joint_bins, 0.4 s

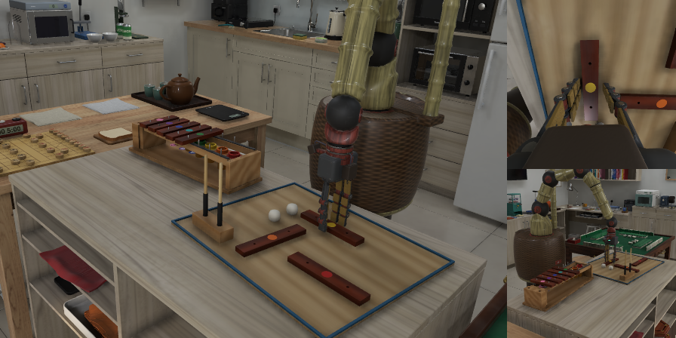R joints -30 22 41 91 0 26 -62, 486 262 34, -1 0 -100, 100 3 -1, 48. Torso joints 266. Base. Camera 1350 944 607, -61 -70 -38, -76 64 5

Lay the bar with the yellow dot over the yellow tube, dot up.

128 128 128 128 128 128 128 16 128 128 128 128
